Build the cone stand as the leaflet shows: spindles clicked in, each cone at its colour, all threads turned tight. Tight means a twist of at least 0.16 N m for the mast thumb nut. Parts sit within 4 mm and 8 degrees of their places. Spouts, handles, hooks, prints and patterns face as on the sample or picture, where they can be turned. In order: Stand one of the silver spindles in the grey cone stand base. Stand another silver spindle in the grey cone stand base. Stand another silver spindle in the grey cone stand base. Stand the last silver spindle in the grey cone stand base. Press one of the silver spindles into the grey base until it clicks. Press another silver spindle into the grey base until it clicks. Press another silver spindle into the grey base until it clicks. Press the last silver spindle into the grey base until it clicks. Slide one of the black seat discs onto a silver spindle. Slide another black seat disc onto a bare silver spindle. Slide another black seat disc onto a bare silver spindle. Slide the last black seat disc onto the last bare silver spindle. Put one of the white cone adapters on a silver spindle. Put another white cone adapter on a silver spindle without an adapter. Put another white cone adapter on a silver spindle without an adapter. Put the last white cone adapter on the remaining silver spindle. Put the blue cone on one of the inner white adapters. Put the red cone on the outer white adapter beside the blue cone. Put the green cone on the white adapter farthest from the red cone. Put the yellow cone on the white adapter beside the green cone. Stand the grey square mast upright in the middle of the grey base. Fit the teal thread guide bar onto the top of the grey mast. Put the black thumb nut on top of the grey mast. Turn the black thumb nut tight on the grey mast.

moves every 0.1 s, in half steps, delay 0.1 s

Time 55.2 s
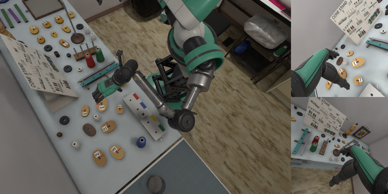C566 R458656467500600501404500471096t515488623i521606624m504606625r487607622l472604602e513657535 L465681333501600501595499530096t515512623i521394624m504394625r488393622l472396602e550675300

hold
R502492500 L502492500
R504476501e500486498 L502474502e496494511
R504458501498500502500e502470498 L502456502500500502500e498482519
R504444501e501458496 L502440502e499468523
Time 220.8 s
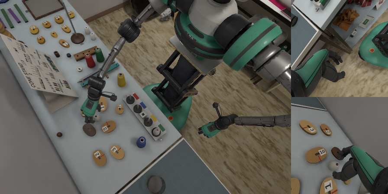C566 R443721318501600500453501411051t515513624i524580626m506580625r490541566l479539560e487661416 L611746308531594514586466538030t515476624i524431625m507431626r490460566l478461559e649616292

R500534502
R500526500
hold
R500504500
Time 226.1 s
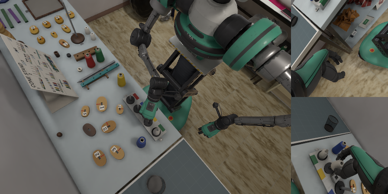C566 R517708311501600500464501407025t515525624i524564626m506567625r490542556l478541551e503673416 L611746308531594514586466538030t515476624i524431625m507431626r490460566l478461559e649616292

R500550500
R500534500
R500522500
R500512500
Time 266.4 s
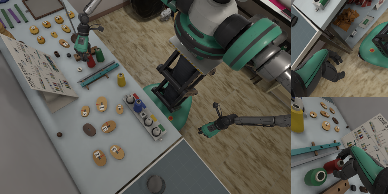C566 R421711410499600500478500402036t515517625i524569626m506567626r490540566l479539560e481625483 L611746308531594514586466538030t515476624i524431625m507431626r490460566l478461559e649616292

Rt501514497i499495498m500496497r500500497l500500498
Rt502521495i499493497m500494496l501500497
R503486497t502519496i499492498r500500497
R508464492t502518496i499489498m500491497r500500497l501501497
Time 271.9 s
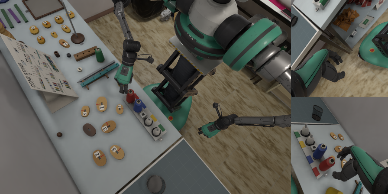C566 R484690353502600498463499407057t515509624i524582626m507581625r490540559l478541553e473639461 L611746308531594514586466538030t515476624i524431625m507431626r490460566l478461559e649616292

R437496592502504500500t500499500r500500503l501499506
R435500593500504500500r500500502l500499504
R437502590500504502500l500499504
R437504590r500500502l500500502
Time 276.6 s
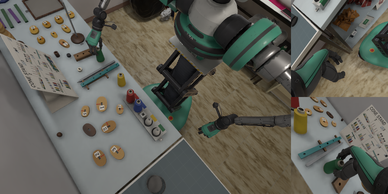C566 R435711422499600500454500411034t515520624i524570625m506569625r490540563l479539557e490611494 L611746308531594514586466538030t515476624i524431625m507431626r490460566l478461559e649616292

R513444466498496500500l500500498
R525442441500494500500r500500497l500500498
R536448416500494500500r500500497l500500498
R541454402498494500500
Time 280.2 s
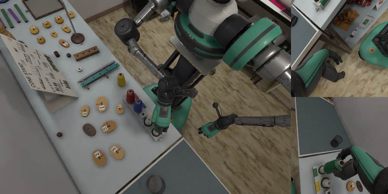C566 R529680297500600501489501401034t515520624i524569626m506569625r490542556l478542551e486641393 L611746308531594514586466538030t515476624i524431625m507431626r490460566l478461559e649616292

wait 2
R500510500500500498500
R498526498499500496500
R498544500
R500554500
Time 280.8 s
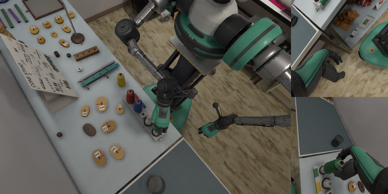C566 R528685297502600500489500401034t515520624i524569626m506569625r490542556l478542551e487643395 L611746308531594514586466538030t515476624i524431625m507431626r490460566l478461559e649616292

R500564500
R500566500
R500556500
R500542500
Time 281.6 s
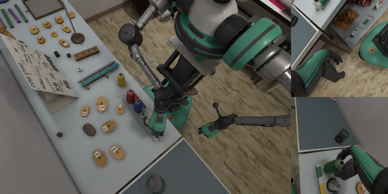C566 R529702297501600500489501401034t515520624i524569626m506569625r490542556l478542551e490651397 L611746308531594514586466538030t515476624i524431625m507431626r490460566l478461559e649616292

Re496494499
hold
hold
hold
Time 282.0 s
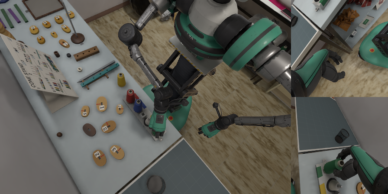C566 R529702297501600500489500401034t515520624i524569626m506569625r490542556l478542551e490650396 L611746308531594514586466538030t515476624i524431625m507431626r490460566l478461559e649616292

Rt501510498i499495499m500496499
Rt499500500i500499500m500499500
R500496500t500499500i500501500m500501500
R500492500t500499500i500502500m500502500
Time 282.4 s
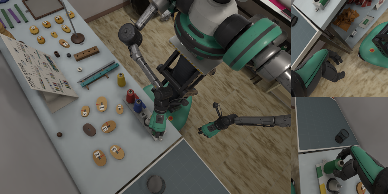C566 R529702297502600500489500401037t515518625i524570626m506570625r490542556l478542551e489650396 L611746308531594514586466538030t515476624i524431625m507431626r490460566l478461559e649616292

R500472500t500499500i500503500m500503500
R497450505t500498500i500503500m500503500
R483440526500498500500t500493500i500509500m500509500r500500503l500499501
R465446553500496500500t500490500i500513500m500512500r500499504l501497503
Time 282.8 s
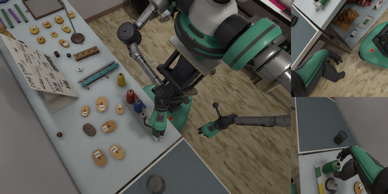C566 R528694299502600500490500401043t515516625i524575626m506574626r490542557l478541552e487647397 L611746308531594514586466538030t515476624i524431625m507431626r490460566l478461559e649616292

R448466576500494498500t500492500r500497505l501498505e443484573
R438488588501494496500t500496500i500505500m500506500r500499506e443488591
R436500595503494495500l500500502e449490602
R436504595503494497500r500501503l500500502e459490606
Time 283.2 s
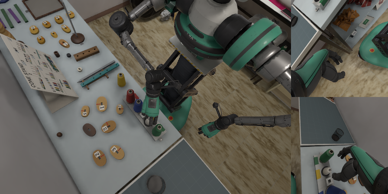C566 R516690315503600500494500400061t515508625i524585626m506585626r490540563l479539556e476645414 L611746308531594514586466538030t515476624i524431625m507431626r490460566l478461559e649616292

R436502595503494497500r500500502e465484608
R436504595l500500502e472480611
R436500597502496498500l500500502e481474613
R436500595500494500500r500500501e489468613
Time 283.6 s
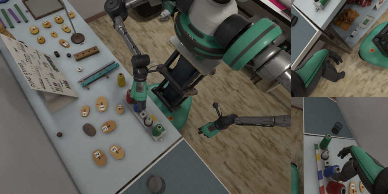C566 R503690334504600501497501400061t515508625i524585626m506585626r490540565l478539558e470641437 L611746308531594514586466538030t515476624i524431625m507431626r490460566l478461559e649616292

R436498595
R438502594500496502500
R439504594500496502500
R439506594501494504500
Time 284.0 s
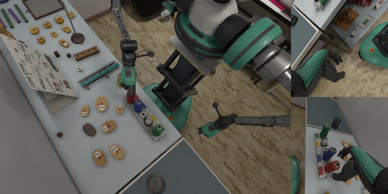C566 R490690353503600500500500400061t515508625i524585626m506585626r490541566l478539559e470634459 L611746308531594514586466538030t515476624i524431625m507431626r490460566l478461559e649616292

R441508592
R444514587498496502500
R451518573
R460522558500496502500
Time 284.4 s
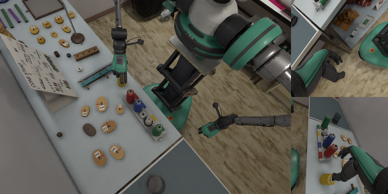C566 R479692370501600499503499400061t515508625i524585626m506585626r490541566l478539559e476626476 L611746308531594514586466538030t515476624i524431625m507431626r490460566l478461559e649616292

R476524538
R486522522
R494514508
R498508502
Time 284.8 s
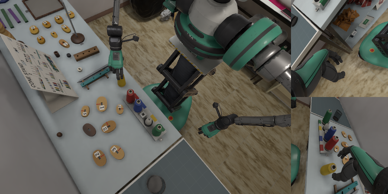C566 R475697376500600500504500400061t515508625i524585626m506585626r490541566l478539559e478624480 L611746308531594514586466538030t515476624i524431625m507431626r490460566l478461559e649616292

hold
hold
hold
R498524502
R497550505
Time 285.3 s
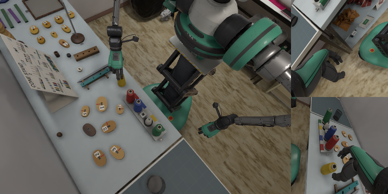C566 R475697376500600500504500400061t515508625i524585626m506585626r490541566l478539559e478625479 L611746308531594514586466538030t515476624i524431625m507431626r490460566l478461559e649616292

R499558506498500500500
R499548504
R500536500
R500528500
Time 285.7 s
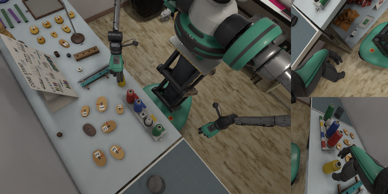C566 R475708377500600499504499400061t515508625i524585626m506585626r490541566l478539559e478628478 L611746308531594514586466538030t515476624i524431625m507431626r490460566l478461559e649616292

R500516500
hold
hold
hold
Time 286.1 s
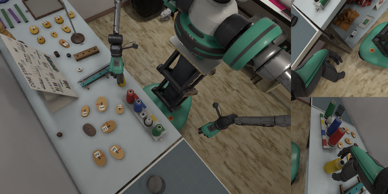C566 R475711377500600499504499400061t515508625i524585626m506585626r490541566l478539559e478629477 L611746308531594514586466538030t515476624i524431625m507431626r490460566l478461559e649616292

Rt500505500i500497500m500495500
hold
Ri500497500m500495500
Rt500504500i500496500m500495500
Rt500504500i500496500m500495500
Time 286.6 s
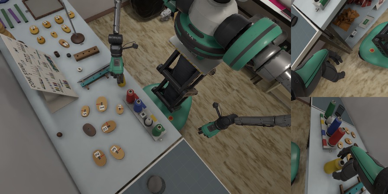C566 R475711377500600499504499400053t515513625i524582626m506580626r490541566l478539559e478629477 L611746308531594514586466538030t515476624i524431625m507431626r490460566l478461559e649616292

Rt500504500i500495500m500495500
Rt500504500i500494500m500495500
Rt500504500i500494500m500494500
Rt500504500i500493500m500494500
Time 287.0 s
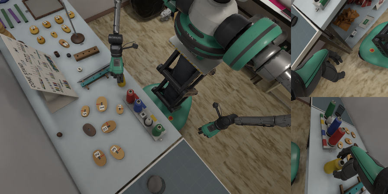C566 R475711377500600499504499400042t515518625i524575626m506574626r490541566l478539559e478629477 L611746308531594514586466538030t515476624i524431625m507431626r490460566l478461559e649616292

Rt500505500i500493500m500494500
Rt500500499i500493500m500500499
Rt500503499i500497499m500498499
Rt501511498i499495498m500495498r500500498l501500499
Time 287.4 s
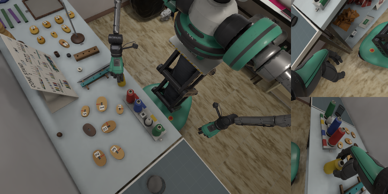C566 R475711376500600499504499400037t515518625i524569626m506570626r490541566l478539559e478629477 L611746308531594514586466538030t515476624i524431625m507431626r490460566l478461559e649616292

Rt502518497i499494498m500492498r500500497l501500497
R503486497t501515498i499494499m500494499
R509462494500504500500r500500497
R525444484501508496500t501513498m500493498r500500497l501500498
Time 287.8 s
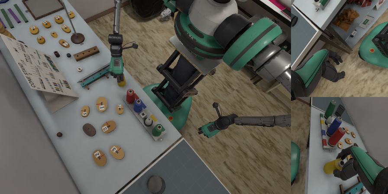C566 R475709376500600499504499400035t515520624i524569626m506570626r490540563l479539557e478628478 L611746308531594514586466538030t515476624i524431625m507431626r490460566l478461559e649616292

R548442468503512493500i499493498l501501498e489492488
R567448452504514489500t501515497i499492498m500492497r500500497l500501498e483510469
R579458441505516485500t501517497i499491498m499491497l500500498e477524454
R584464436506516482500t501518496i499491498r500500497l500500498
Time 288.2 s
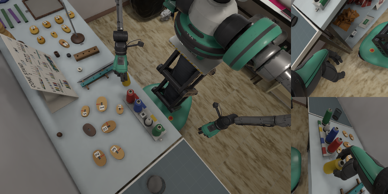C566 R485698369506600501495501400034t515520624i524569626m507569625r490540560l479540554e475630473 L611746308531594514586466538030t515476624i524431625m507431626r490460566l478461559e649616292

R581468432506516482500l500501498
R578468427505516487500m500491497r500501498l500501498
R577470423502516491500
R571466418502516498500
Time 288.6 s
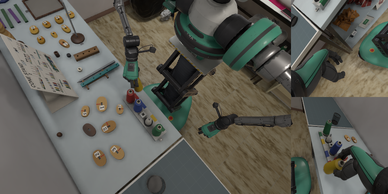C566 R502692356517599504484506401034t515520624i524569626m506569625r491541558l479541552e471639456 L611746308531594514586466538030t515476624i524431625m507431626r490460566l478461559e649616292

R565466415501514506500r499501499l500501499
R555462409501512512500e501524369
R546462405498512517500e508512365
R533462400496510519500r500501499e515500369
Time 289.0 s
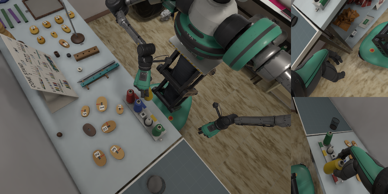C566 R515685338513599503475506403034t515520624i524569626m506569625r490542557l478542551e471644430 L611746308531594514586466538030t515476624i524431625m507431626r490460566l478461559e649616292

R520464401496510517500e522494380
R510470408497510513500
R501480422498510511500
R497492441
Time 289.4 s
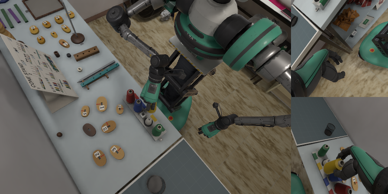C566 R518679319502600500467501406034t515520624i524569626m506569625r490542556l478542551e476643409 L611746308531594514586466538030t515476624i524431625m507431626r490460566l478461559e649616292

R495504462498504502500
R498510482498504500500
R499510494
hold
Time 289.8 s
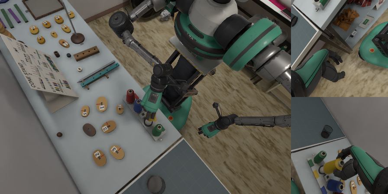C566 R518680312500600500464500407034t515520624i524569626m506569625r490542556l478542551e479643405 L611746308531594514586466538030t515476624i524431625m507431626r490460566l478461559e649616292

hold
hold
R500500500
hold
hold
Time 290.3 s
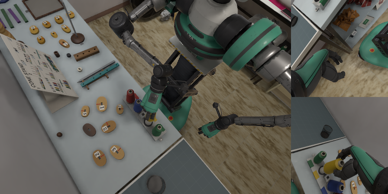C566 R517680311500600500464500407034t515520624i524569626m506569625r490542556l478542551e479643405 L611746308531594514586466538030t515476624i524431625m507431626r490460566l478461559e649616292

hold
R500510500
R498526500
R498544500
R500556500
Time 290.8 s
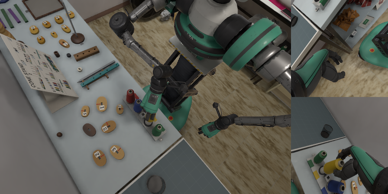C566 R517684311500600500464500407034t515520624i524569626m506569625r490542556l478542551e479645406 L611746308531594514586466538030t515476624i524431625m507431626r490460566l478461559e649616292

R500564500e508520508
R500564500e508518508
R500556500
R500544500
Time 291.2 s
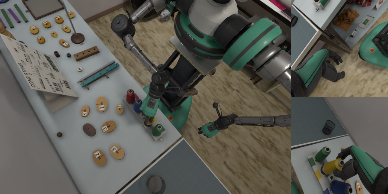C566 R517697311500600500464500407034t515520624i524569626m506569625r490542556l478542551e481649408 L611746308531594514586466538030t515476624i524431625m507431626r490460566l478461559e649616292

R500528500
R500518500
R500510500
hold
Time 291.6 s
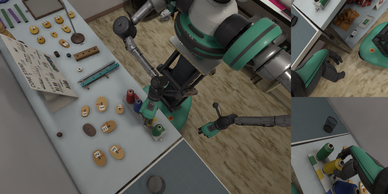C566 R517702311500600500464500407034t515520624i524569626m506569625r490542556l478542551e482651408 L611746308531594514586466538030t515476624i524431625m507431626r490460566l478461559e649616292

hold
Rt501513497i499494498m500493497
R500496500t500505499i500498499m500497499
Rt500499500i500501500m500501500
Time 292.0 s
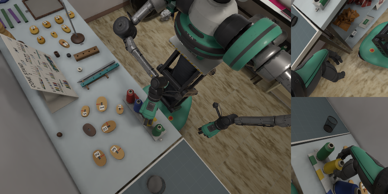C566 R517703311500600500464500407035t515519624i524569625m506569625r490542556l478542551e482651408 L611746308531594514586466538030t515476624i524431625m507431626r490460566l478461559e649616292

R500490500t500499500i500502500m500502500
R500470502t500499500i500502500m500502500
R497448505500498500500t500498500i500502500m500502500
R475438524500488500500t500495500i500507500m500506500r500499501l500499501
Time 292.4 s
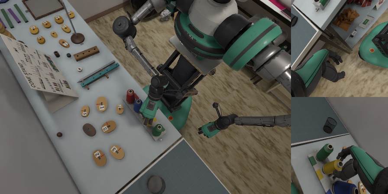C566 R517697311500600500465500407039t515518624i524571625m506572625r490542556l478542551e481649408 L611746308531594514586466538030t515476624i524431625m507431626r490460566l478461559e649616292

R449440545502480500500t500490500i500512500m500511500r500497503e451458556
R427460566506474499500i500512500m500512500r500498506l501498505e445456582
R417480575507472496500t500495500l500499504e452458595
R412498580511470493500l501498504
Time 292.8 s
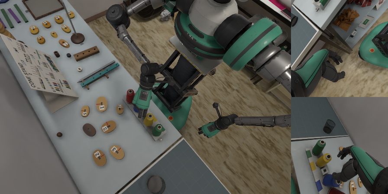C566 R504689323500600502480502402060t515509624i524584626m506584625r490540561l479540555e471641423 L611746308531594514586466538030t515476624i524431625m507431626r490460566l478461559e649616292

R412504580511470493500r500500502l501498503
R413514577511472493500r500500502l501499503
R415522577509472494500r500500502
R415528577507472494500r500500502
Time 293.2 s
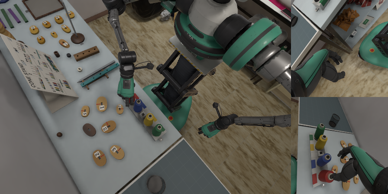C566 R487691339503599510500510400061t515508624i524585626m506585625r490540564l479538558e468636441 L611746308531594514586466538030t515476624i524431625m507431626r490460566l478461559e649616292

R417532576505472495500r500500502l500500501
R417536576503472495500r500500502
R419540576501472496500l500501501
R419542576497472497500e508492545
